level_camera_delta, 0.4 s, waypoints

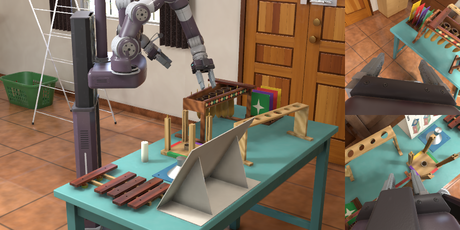R 162 653 2326, 24 79 -57, -92 -1 -39, 45. L -22 668 2814, 76 65 -7, -6 -4 -100, 94. Base. Camera 926, 0 32 95, 100 0 0

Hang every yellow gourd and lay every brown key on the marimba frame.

R428501364500533501503 L500500500500500500500 B500500500
